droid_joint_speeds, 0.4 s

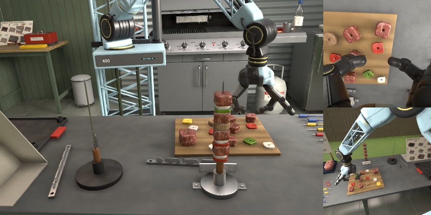R joints -40 48 5 86 -3 47 -39, 606 520 877, -3 1 -100, 10 99 0, 47, tips 0 -36 158, 30 125 157, 0 34 160, -30 124 157. Torso joints 502. Base. Camera 1487 181 1278, -92 1 -38, 3 100 -5

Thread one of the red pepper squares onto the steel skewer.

[-0.03, 0.00, -0.02, 0.00, -0.02, -0.02, 0.05, 0.69, 0.000, 0.000, 0.000, 0.000, 0.000, 0.000, 0.000, 0.000, 0.000, 0.000, 0.000, 0.000, 0.000, 0.000, 0.000, 0.000]
